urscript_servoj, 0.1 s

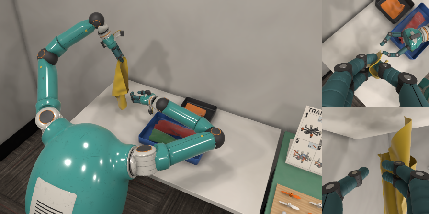R joints 103 69 -63 124 54 -25 -51, 539 39 154, 44 85 -30, -89 46 0, 22, tips 0 -20 145, 12 19 147, -12 19 147. L joints 146 69 -66 84 -64 96 -80, 536 126 346, 25 -37 -89, -74 -67 7, 0, tips 0 3 146, 12 -5 148, -12 -2 146. Torso joints 319. Base. Camera -632 -590 1163, 71 29 -64, 42 -91 5
servoj([1.7995, 1.2074, -1.1059, 2.1558, 0.9462, -0.4345, -0.8928]) # right
rq_move(210) # right
set_thumb([0.000, -0.020, 0.145]) # right
set_index([0.012, 0.019, 0.147]) # right
set_middle([-0.012, 0.019, 0.147]) # right
servoj([2.5479, 1.2108, -1.1462, 1.4648, -1.1205, 1.6817, -1.3944]) # left
rq_move(255) # left
set_thumb([0.000, 0.003, 0.146]) # left
set_index([0.012, -0.005, 0.148]) # left
set_middle([-0.012, -0.002, 0.146]) # left
set_torso([0.319])
set_base([0.000, 0.000, 0.0000])

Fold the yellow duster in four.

servoj([1.8708, 1.1920, -1.1980, 2.0840, 1.0735, -0.3389, -1.0209]) # right
set_thumb([0.000, -0.021, 0.145]) # right
servoj([2.5478, 1.2112, -1.1462, 1.4648, -1.1201, 1.6816, -1.3934]) # left
set_thumb([0.000, -0.024, 0.128]) # left
set_index([0.012, 0.020, 0.134]) # left
set_middle([-0.012, 0.018, 0.135]) # left
